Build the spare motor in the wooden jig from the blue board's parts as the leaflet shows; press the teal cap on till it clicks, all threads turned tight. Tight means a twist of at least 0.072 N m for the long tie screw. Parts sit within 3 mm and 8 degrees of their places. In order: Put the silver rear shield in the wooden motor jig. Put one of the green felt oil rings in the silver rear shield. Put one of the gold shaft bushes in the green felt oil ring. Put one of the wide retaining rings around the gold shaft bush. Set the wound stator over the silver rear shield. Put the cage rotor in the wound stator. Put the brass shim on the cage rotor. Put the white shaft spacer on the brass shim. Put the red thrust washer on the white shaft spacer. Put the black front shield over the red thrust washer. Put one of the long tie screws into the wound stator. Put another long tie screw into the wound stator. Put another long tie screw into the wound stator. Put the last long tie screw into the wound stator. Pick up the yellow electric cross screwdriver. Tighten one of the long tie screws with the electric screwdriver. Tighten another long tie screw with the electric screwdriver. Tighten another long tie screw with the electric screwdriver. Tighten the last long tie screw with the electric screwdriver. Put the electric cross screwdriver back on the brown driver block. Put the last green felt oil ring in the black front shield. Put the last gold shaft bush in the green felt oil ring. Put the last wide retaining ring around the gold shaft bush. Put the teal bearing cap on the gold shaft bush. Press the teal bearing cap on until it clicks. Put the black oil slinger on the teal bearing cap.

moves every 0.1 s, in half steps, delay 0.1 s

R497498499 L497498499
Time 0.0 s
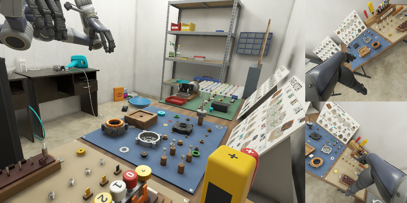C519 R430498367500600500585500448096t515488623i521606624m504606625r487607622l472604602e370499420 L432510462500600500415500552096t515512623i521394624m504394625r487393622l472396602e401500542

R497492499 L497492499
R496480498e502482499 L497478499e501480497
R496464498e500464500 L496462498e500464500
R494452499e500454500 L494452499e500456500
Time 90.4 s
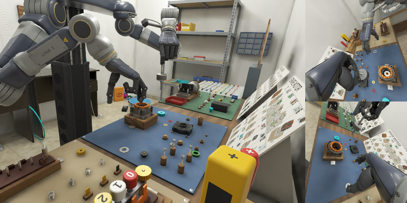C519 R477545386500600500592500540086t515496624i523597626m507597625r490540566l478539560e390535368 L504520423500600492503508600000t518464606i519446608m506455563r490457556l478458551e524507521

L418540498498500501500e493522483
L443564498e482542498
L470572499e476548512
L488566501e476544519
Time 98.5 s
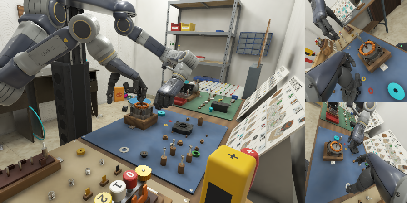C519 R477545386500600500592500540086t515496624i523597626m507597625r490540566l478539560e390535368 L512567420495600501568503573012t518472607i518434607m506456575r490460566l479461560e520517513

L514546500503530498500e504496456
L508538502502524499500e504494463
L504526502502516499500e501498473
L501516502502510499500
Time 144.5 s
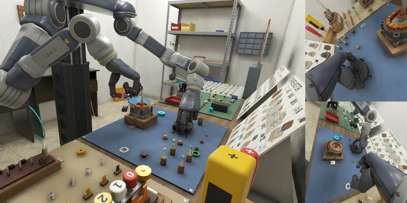C519 R477545386500600499592500540012t517527606i517566608m506543574r490540566l479539559e392538371 L532576412503600507537493593071t515496624i524411625m506410625r490459560l479460554e520518505

L495458503500502500500e511478505
L483444507500504500500r499499498l500500498e511478509
L468432510500506500500e512476514
L450424513500508500500e511476516
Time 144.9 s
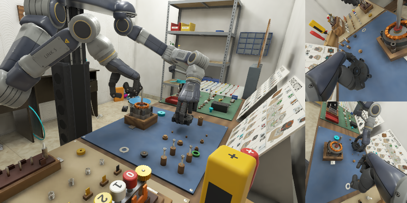C519 R477545386500600499592500540012t517527606i517566608m506543574r490540566l479539559e392538371 L530566413503600507539493592071t515496624i524411625m506410625r490459557l479460552e522514506

L440420515500508500500r500499499l500499499e511474516
L430424519501508502500e511474516
L424430521501508502500e509478513
L420434521501508502500e508478509
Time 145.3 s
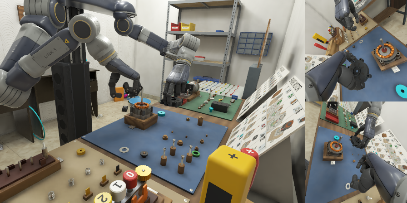C519 R477545386500600500592500540012t517527606i517566608m506543574r490540566l479539559e392538371 L517549416503600506544493589071t515496624i524411625m506410625r490458556l478459551e524508510

L418438523500508500500e508478504
L417446521500508500500e507480500
L417456521501508502500e506486498
L426474520499506503500e501496494
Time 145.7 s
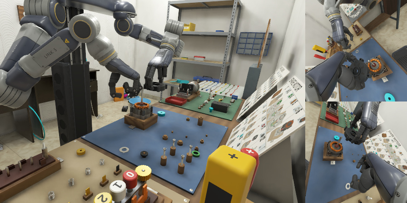C519 R477545386500600500592500540012t517527606i517566608m506543574r490540566l479539559e392538371 L499537420504600506549493587071t515496624i524411625m506410625r490458556l478459551e526504512

L440492515500504500500e501498494
L464508511500504500500
L483514504
L494510502
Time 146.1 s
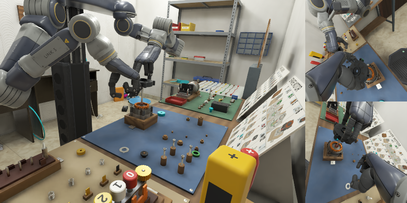C519 R477545386500600499592500540012t517527606i517566608m506543574r490540566l479539559e392538371 L489536423504600506552493585071t515496624i524411625m506410625r490458556l478459551e526503511

hold
hold
L499498503
hold
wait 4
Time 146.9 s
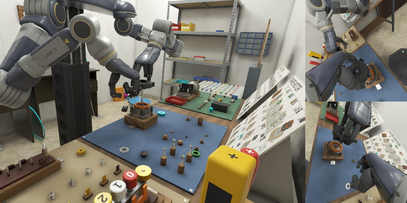C519 R477545386500600499592500540012t517527606i517566608m506543574r490540566l479539559e392538371 L488537423503600506552493585071t515496624i524411625m506410625r490458556l478459551e526504512

L498506501500498500500
L497514499
L497516499500498500500
L498514501
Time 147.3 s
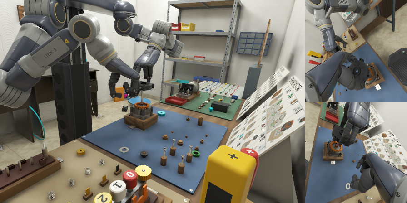C519 R477545386500600499592500540012t517527606i517566608m506543574r490540566l479539559e392538371 L488539423503600506552493585071t515496624i524411625m506410625r490458556l478459551e526505512

L498510501
L498508501
L498506501
L499506503
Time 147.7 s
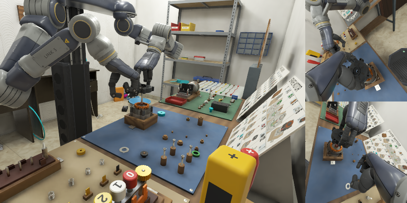C519 R477545386500600499592500540012t517527606i517566608m506543574r490540566l479539559e392538371 L488542423503600506551493586071t515496624i524411625m506410625r490458556l478459551e525507512

L499506503
L498506501
hold
Lt502476499m499512499r500499499
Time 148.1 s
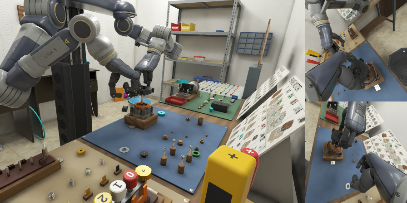C519 R477545386500600499592500540012t517527606i517566608m506543574r490540566l479539559e392538371 L488544423503600506551493586071t515496624i524411625m506410625r490458556l478459551e525508512

hold
hold
hold
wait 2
L499510503
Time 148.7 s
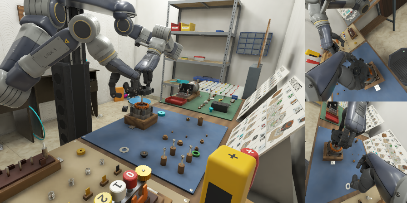C519 R477545386500600499592500540012t517527606i517566608m506543574r490540566l479539559e392538371 L488544423503600506551493586071t516496625i524411625m506410625r490457556l478459551e525508512

L499522503
L498532501
L498538501
L498540501e493516507
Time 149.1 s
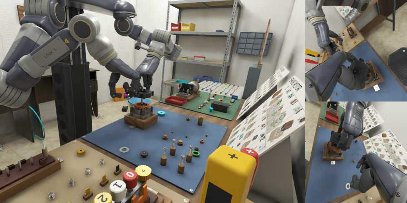C519 R477545386500600499592500540012t517527606i517566608m506543574r490540566l479539559e392538371 L488548423503600506551493586071t516496625i524411625m506410625r490457556l478459551e523510513

L499538503e493512507
L499530503
L498520501
L498510501
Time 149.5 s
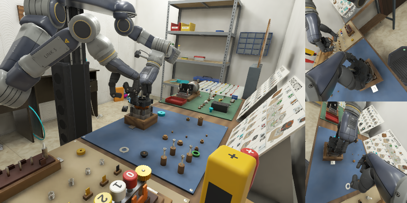C519 R477545386500600499592500540012t517527606i517566608m506543574r490540566l479539559e392538371 L488556423503600506551493586071t516496625i524411625m506410625r490457556l478459551e522513515

Lt500476498
hold
hold
hold
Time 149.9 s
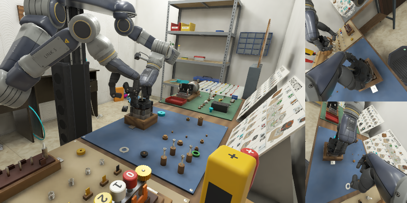C519 R477545386500600499592500540012t517527606i517566608m506543574r490540566l479539559e392538371 L488558423503600506551493586071t516496624i524411625m506410625r490457556l478459551e521514515

hold
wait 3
L497500502499500498500
L497502502499500496500
L498502501
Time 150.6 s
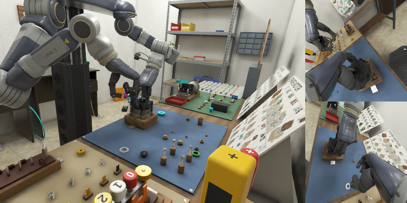C519 R477545386500600499592500540012t517527606i517566608m506543574r490540566l479539559e392538371 L488558423504600506551493586071t515496624i524411625m506410625r490457556l478459551e521514515

L498502501
L498502501
L498502501
L498502501
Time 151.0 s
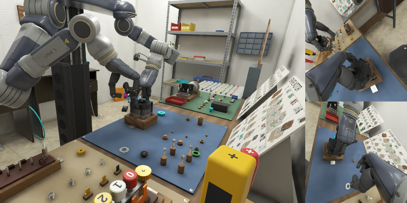C519 R477545386500600499592500540012t517527606i517566608m506543574r490540566l479539559e392538371 L488559423505600506551492586071t515496624i524411625m506410625r490457556l478459551e521515515

hold
hold
R509494492t500502500i500499500 Lt500488500i500506500m500506499
R521494481t501505498i501496498m500500499r500500499l500500499 Lt500501500i500501500m500501500
R536502468t500502499i500498499m500501500r501500500l501500500 Lt500501500i500498500m500499500
